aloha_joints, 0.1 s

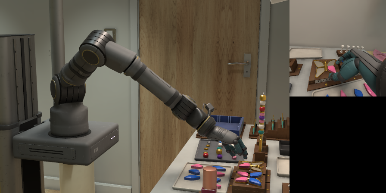R joints 45 51 46 99 46 -19 -33, 643 -46 69, 39 39 -83, 80 -59 10, 21, tips 13 16 105, 13 62 106, 5 37 62. Torso joints 539. Base. Camera 717 -1261 466, -28 94 -18, 96 29 0
[0.778, 0.885, 0.795, 1.726, 0.802, -0.336, -0.576, 0.26, 0.013, 0.016, 0.105, 0.013, 0.062, 0.106, 0.005, 0.037, 0.062, 0.539, 0.000, 0.000, 0.000]

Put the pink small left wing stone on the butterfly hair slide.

[1.035, 0.958, 1.001, 1.888, 0.288, -0.356, -0.603, 0.26, 0.013, 0.015, 0.105, 0.013, 0.062, 0.106, 0.005, 0.037, 0.062, 0.539, 0.000, 0.000, 0.000]
